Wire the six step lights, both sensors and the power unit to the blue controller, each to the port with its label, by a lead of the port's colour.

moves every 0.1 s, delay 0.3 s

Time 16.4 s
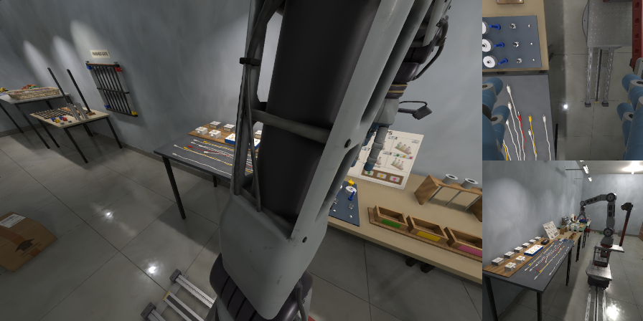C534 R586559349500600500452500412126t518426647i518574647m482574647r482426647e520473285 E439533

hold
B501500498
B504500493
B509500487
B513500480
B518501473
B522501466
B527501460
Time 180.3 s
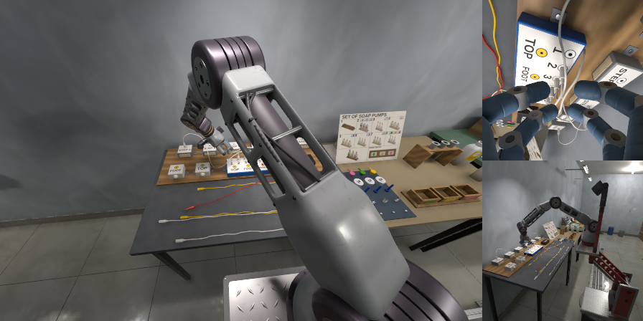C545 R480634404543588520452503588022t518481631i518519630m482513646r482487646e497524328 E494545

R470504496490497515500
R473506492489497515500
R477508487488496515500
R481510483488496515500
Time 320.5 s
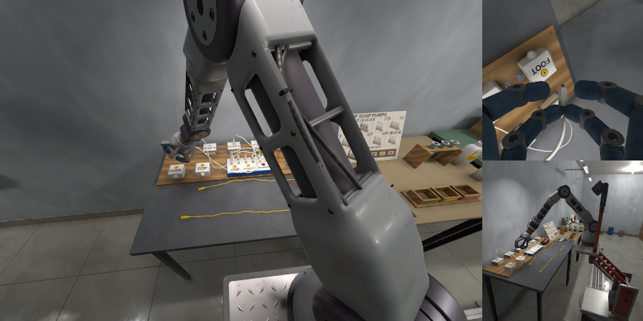C545 R427618384443575534425436516023t518481631i518519630m482509645r482492645e502501312 E494545

R491492541512505492500
R493495543511505491500
R498500546509506489500
R504504548507508487500
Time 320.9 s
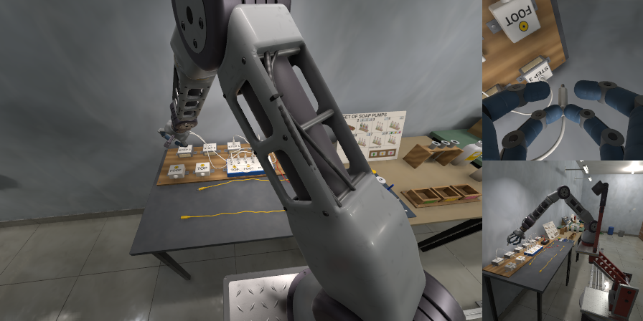C545 R423611401454572552419442508023t518481631i518519630m482509645r482492645e497506314 E494545

R512512544504509485500
R519519539501508484500
R527527531498508484500
R532533524495507484500
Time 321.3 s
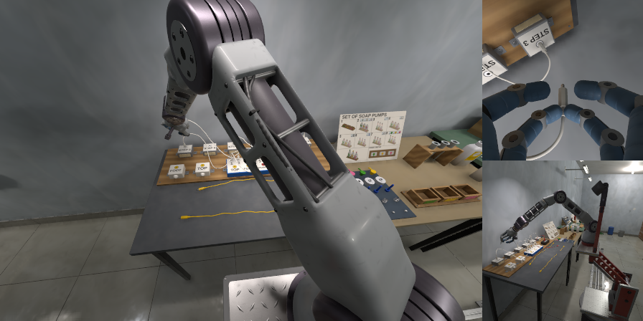C545 R424612421472572564410457510023t518481631i518519630m482509645r482492645e492518320 E494545

R534535517492506486500
R535537512490506487500
R531538508490504489500
R525539505491503491500
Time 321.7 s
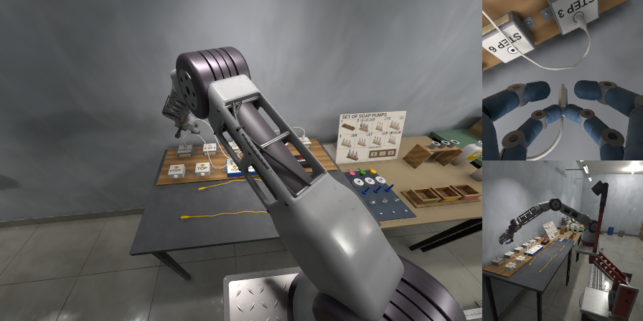C545 R437625433497579562404480521023t518481631i518519630m482509645r482492645e490534329 E494545

R517533505494502495500
R507525504497501498500
R503513502
hold
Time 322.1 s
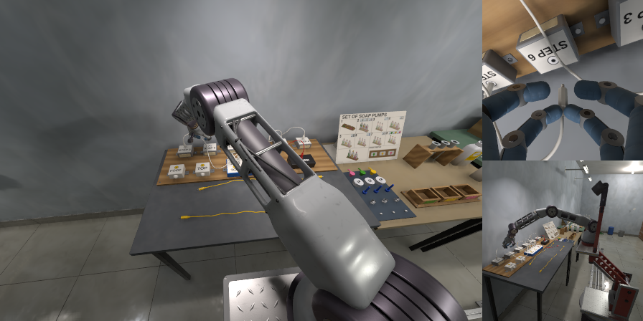C545 R450642436513586550404498528023t518481631i518519630m482509645r482492645e491548336 E494545

hold
hold
hold
R499504500
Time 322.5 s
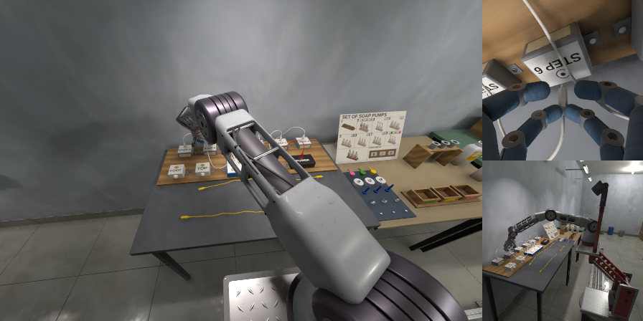C545 R451646437514586548404499529023t518481631i518519630m482509645r482492645e491551337 E494545

R498508499501500499500
R498509498
R499508498
R500507499
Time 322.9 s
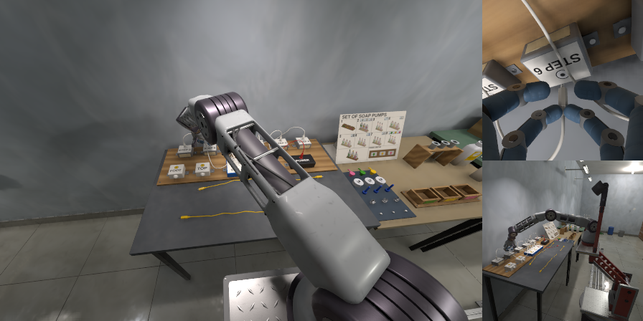C545 R451648437514586549404499529023t518481631i518519630m482509645r482492645e490553336 E494545

R500505500
R500505500
R500507500
R500509500
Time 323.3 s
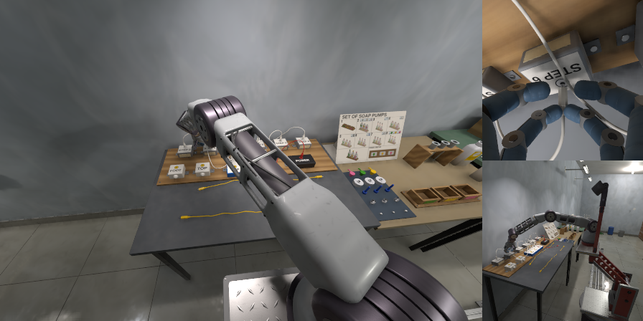C545 R450651436515586549404500529023t518481631i518519630m482509645r482492645e490554337 E494545

R500510500
R500512499
R501514499
R501516499
